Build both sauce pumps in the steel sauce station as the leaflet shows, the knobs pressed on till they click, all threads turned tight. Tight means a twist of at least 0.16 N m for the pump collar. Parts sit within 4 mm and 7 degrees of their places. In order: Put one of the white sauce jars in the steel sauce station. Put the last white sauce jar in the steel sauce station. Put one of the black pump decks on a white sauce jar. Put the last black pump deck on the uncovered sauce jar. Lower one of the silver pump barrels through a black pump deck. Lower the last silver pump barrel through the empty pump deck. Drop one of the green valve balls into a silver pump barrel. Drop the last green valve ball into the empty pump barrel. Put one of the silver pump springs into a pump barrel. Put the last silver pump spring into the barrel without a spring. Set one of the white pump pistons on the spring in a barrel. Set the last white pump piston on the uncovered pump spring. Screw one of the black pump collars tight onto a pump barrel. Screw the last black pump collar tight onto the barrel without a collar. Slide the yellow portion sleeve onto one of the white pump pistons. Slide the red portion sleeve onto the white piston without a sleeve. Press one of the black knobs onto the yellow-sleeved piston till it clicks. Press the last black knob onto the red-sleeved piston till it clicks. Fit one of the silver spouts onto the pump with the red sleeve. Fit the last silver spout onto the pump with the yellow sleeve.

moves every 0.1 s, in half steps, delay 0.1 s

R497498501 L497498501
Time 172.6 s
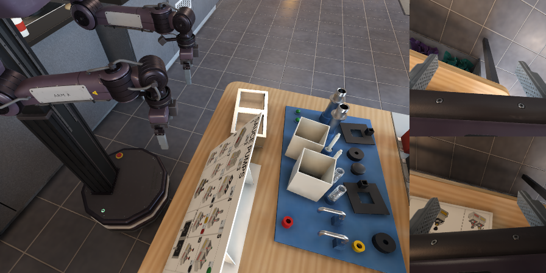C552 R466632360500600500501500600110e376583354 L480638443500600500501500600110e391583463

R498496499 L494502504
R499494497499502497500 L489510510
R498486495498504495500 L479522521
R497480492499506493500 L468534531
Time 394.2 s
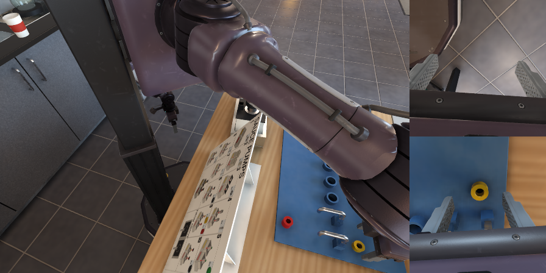C552 R601663286500600501473501404068e544546273 L447736461500600500464500593110e417603428

R497500501500500500478
R497510501
R498520499498500499500
R496528498
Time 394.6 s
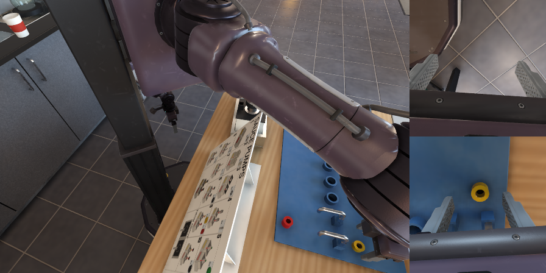C552 R601665286500600500473500404068e546547274 L447736461500600500464500593110e417603428

R498530499
R498524499
R498516499
hold
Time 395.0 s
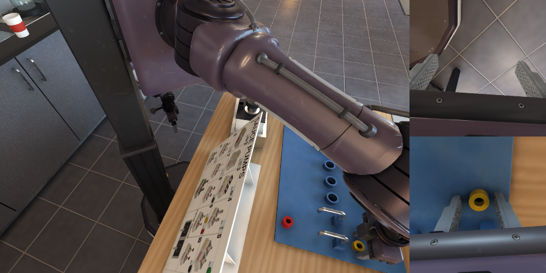C552 R601671285500600500473500404046e548550276 L447736461500600500464500593110e417603428

R497500501
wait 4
R498498499
hold
hold
hold
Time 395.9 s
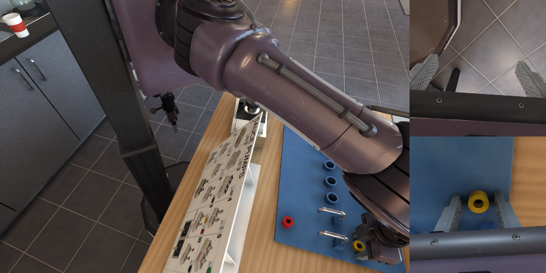C552 R601672285500600500473500404046e548550276 L447736461500600500464500593110e417603428

R497498501500500500476
hold
hold
hold
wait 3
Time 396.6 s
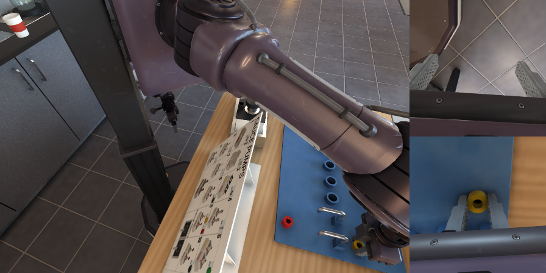C552 R601672285500600500473500404026e548550276 L447736461500600500464500593110e417603428

hold
R497492501500500500495
R497484501
R497470501
R498454504
R494438513
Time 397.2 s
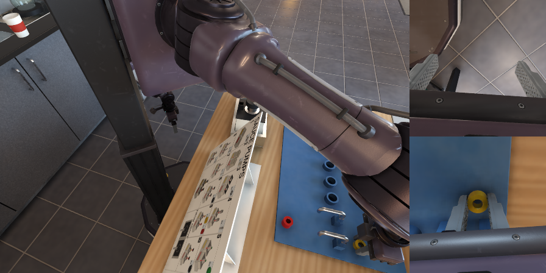C552 R601667285500600500473500404026e545547273 L447736461500600500464500593110e417603428

R486424529
R478416552
R470412574
R462412595
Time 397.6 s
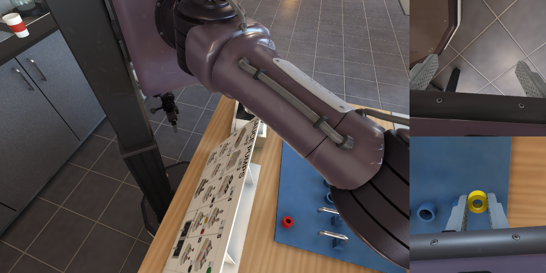C552 R598651293500600500473500404026e538544268 L447736461500600500464500593110e417603428

R456414608
R454414613
R453412615
R453416615e534480522
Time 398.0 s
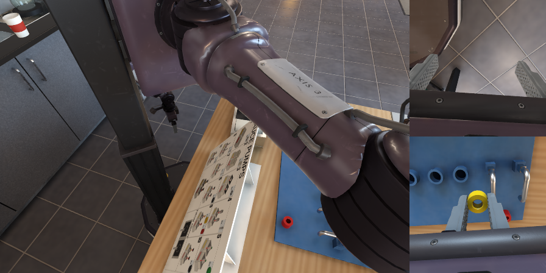C552 R588631316501600500473500404026e538542268 L447736461500600500464500593110e417603428

R454422611e545468530
R455428609e554450541
R454438613e560432555
R451452614e563420574
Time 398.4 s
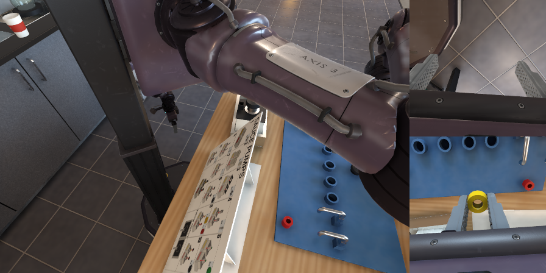C552 R579615340501600500473500404026e549531277 L447736461500600500464500593110e417603428

R451472614e559422585
R451486614e558442593
R453494615e557462604
R452500617e553474609
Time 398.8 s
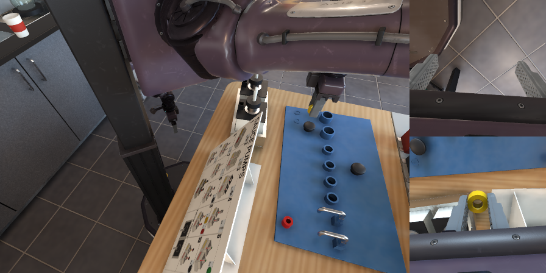C552 R568609364500600499473500404026e562518298 L447736461500600500464500593110e417603428

R452500617e544484618
R451500614e532486619
R452500612
R452498612
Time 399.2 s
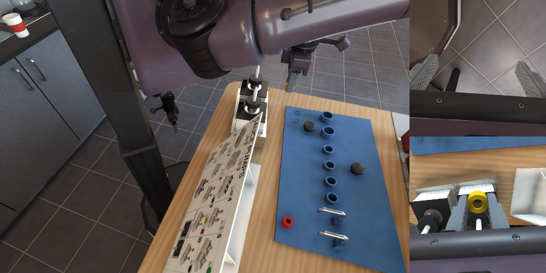C552 R559610386500600499473499404026e568515318 L447736461500600500464500593110e417603428

R454498611
R455500605
R462500590e486500595
R469498570
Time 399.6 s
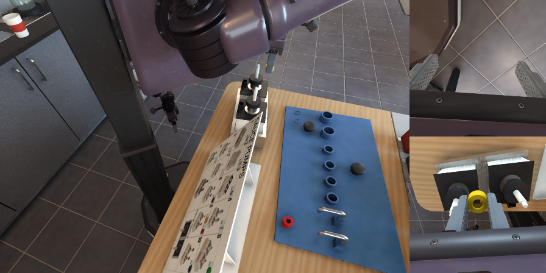C552 R548610413500600499473499404026e568516349 L447736461500600500464500593110e417603428

R480498543
R490498522
R497498507
hold
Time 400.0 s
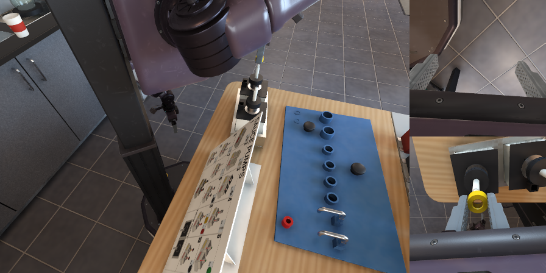C552 R544610422500600500473500404026e566516356 L447736461500600500464500593110e417603428

hold
hold
hold
R500498496
R501500494
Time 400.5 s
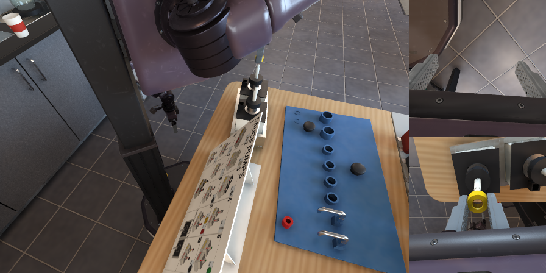C552 R544610422500600500473500404026e566516356 L447736461500600500464500593110e417603428

R501500494
hold
hold
R498512499
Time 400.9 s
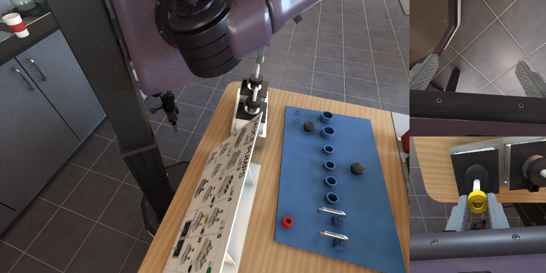C552 R545610422500600500473500404026e566516356 L447736461500600500464500593110e417603428

R500524500
R501526498
R499524497
R499530497
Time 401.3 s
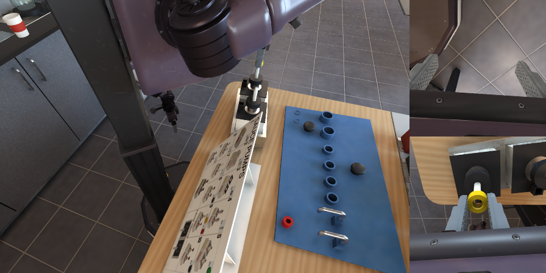C552 R545615422500600500473500404026e566518357 L447736461500600500464500593110e417603428

R499538497
R499544497
R498542499
R499534497
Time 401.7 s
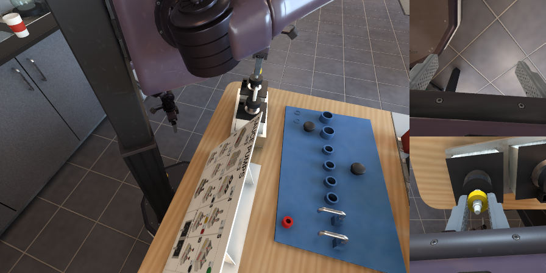C552 R545623422500600500473500404026e567523359 L447736461500600500464500593110e417603428

R499522497
R499510497
hold
hold
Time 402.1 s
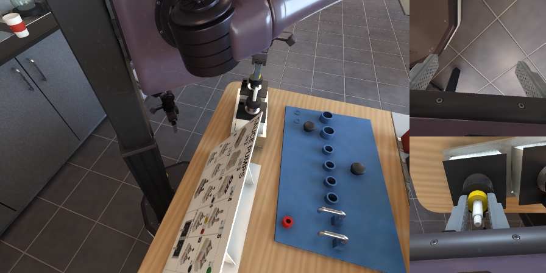C552 R545628422500600500473500404026e567526360 L447736461500600500464500593110e417603428

hold
R499498497500500500520
hold
hold
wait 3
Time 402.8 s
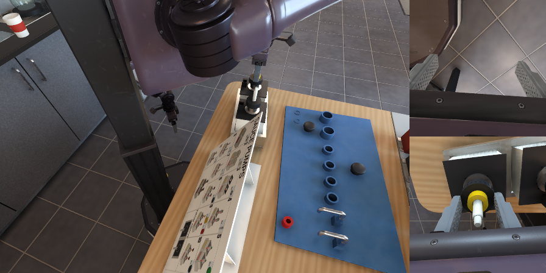C552 R545628422500600500473500404046e567526360 L447736461500600500464500593110e417603428

R499494497
R499486497
R499468497e496476494
R497448496
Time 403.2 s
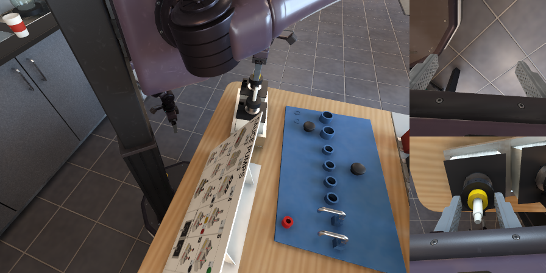C552 R545624422500600500473500404046e567524359 L447736461500600500464500593110e417603428

R496436498
R499434497
R499444497
R499462497e490468493
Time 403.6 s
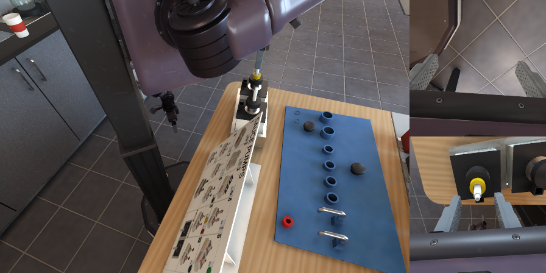C552 R545611422500600500473500404046e566517356 L447736461500600500464500593110e417603428

R499480497e490472498
R499490497e496488500
hold
R499500497
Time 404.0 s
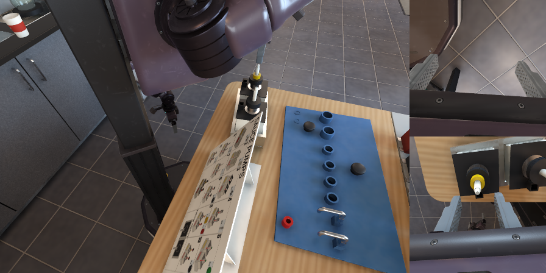C552 R545608422500600500473500404046e565513356 L447736461500600500464500593110e417603428

hold
B500500495
B499501481
B498503463
B498504451
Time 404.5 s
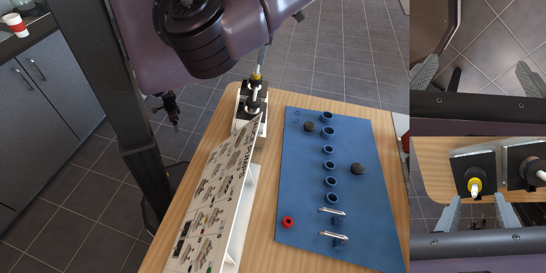C552 R547608418500600500468500405046e563513350 L451736462500600500469500595110e419603431

B498503448
B498502456
B498502472
hold
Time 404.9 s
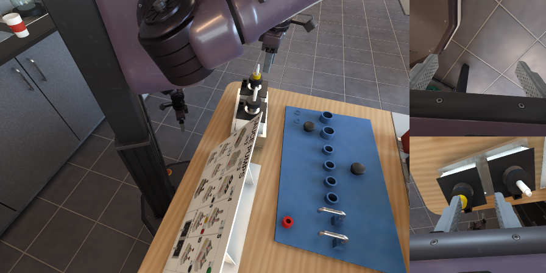C552 R550608408500600500456500410046e558513340 L460736464500600500481500598110e424603436

hold
hold
hold
hold
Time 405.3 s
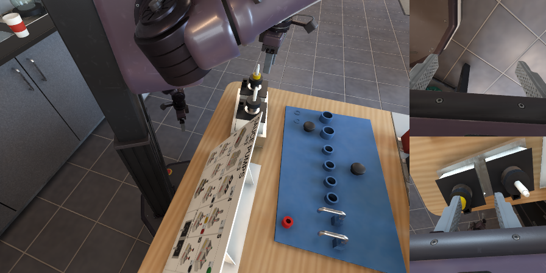C552 R550608408500600500456500410046e557513338 L460736464500600500482500598110e425603437

hold
hold
hold
R498498486
R498500471
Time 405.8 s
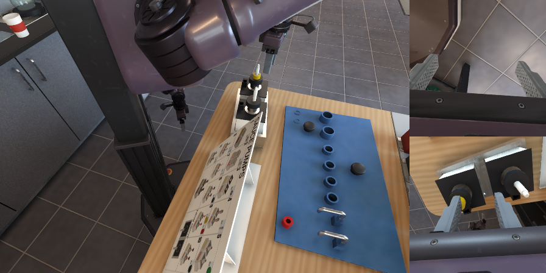C552 R550608407500600500456500410046e557513337 L460736464500600500482500598110e425603437

R501500445
R502498421
R502498397
R503500382e485496387
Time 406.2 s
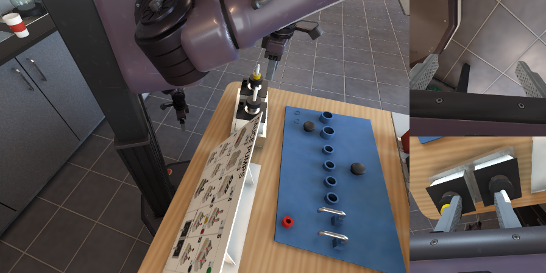C552 R550608394500600500456500410046e557513322 L460736464500600500482500598110e425603437

R503502376e472494381
R503506376
R501522375
R501542375
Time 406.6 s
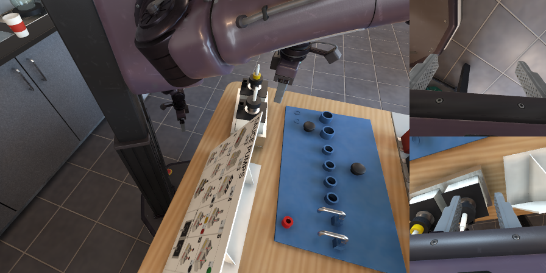C552 R552610367500600501456500410046e550515294 L460736464500600500482500598110e425603437

R503566376
R503586376e439560403
R502600377e429582407
R502606379e414598411
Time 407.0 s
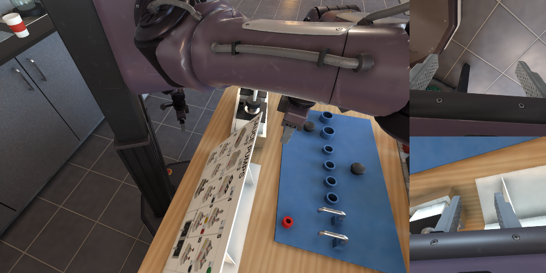C552 R553626340499600501456500410046e537530271 L460736464500600500482500598110e425603437

R502606377e402588425 Le500502500
R504602378e409560449
R503592391e431534468
R503574413499500497500e456518481
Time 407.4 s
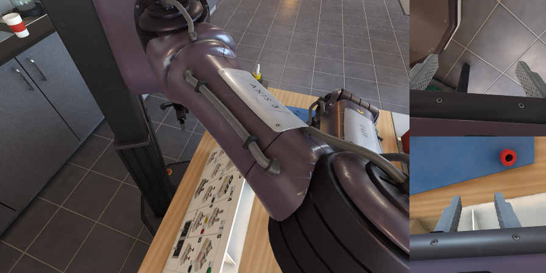C552 R554647316499600501456500410046e522543260 L460736463500600500482500598110e425603437

R503550442
R502528468
R500512487
R499502497
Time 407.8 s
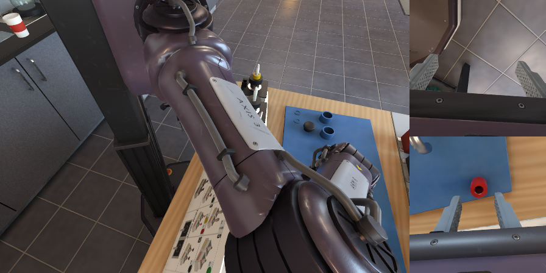C552 R555659302500600500456500410046e515545258 L461736464500600500482500598110e425603437

hold
hold
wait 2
R497498505
hold
